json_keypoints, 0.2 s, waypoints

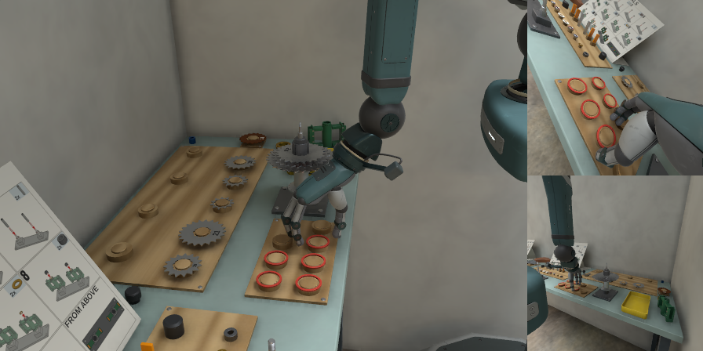R 435 170 29, 1 1 -100, 93 38 2, 54, tips 15 12 124, 24 81 126, 7 81 125. Base. Camera 329 951 533, 22 -87 -44, -97 -22 -5
{"arm": {"points": [433.4, 169.3, 148.9, 400.7, 156.2, 28.4, 469.4, 184.2, 29.5], "thumb": [15.2, 12.0, 124.5], "index": [24.0, 81.1, 125.7], "middle": [6.6, 81.3, 125.4]}, "base": [0.0, 0.0, 0.000]}

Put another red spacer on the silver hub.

{"arm": {"points": [433.9, 169.3, 137.8, 401.0, 156.4, 17.4, 469.3, 184.2, 18.3], "thumb": [15.2, 12.7, 124.4]}, "base": [-0.3, 0.0, 0.000]}
